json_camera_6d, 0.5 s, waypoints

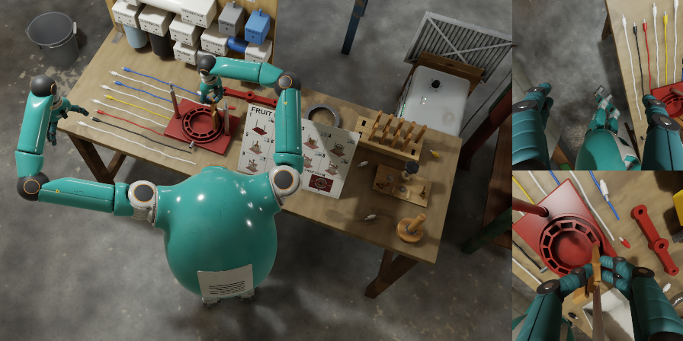R -172 -280 1933, 0 39 92, 79 -57 24, 6, tips 0 -12 144, 12 10 146, -12 10 146. L -645 -152 1677, -3 43 90, 66 -67 34, 126, tips 0 75 145, 12 -74 147, -12 -74 147. Base. Camera 1771, 3 -44 -90
{"right": {"position": [-0.172, -0.280, 1.933], "rotation": [-0.618, -0.725, 0.305, 0.786, -0.567, 0.245], "gripper": 0.006, "thumb": [0.000, -0.012, 0.144], "index": [0.012, 0.010, 0.146], "middle": [-0.012, 0.010, 0.146]}, "left": {"position": [-0.645, -0.152, 1.677], "rotation": [-0.751, -0.605, 0.265, 0.660, -0.672, 0.336], "gripper": 0.126, "thumb": [0.000, 0.075, 0.145], "index": [0.012, -0.074, 0.147], "middle": [-0.012, -0.074, 0.147]}, "base": [0.000, 0.000, 0.000]}

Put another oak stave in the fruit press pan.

{"right": {"position": [-0.172, -0.275, 1.945], "rotation": [-0.618, -0.725, 0.304, 0.786, -0.568, 0.245], "gripper": 0.000, "thumb": [0.000, 0.008, 0.135], "index": [0.012, -0.007, 0.138], "middle": [-0.012, -0.007, 0.139]}, "left": {"position": [-0.645, -0.152, 1.677], "rotation": [-0.751, -0.605, 0.265, 0.660, -0.672, 0.336], "gripper": 0.126, "thumb": [0.000, 0.075, 0.145], "index": [0.012, -0.074, 0.147], "middle": [-0.012, -0.074, 0.147]}, "base": [0.000, 0.000, 0.000]}
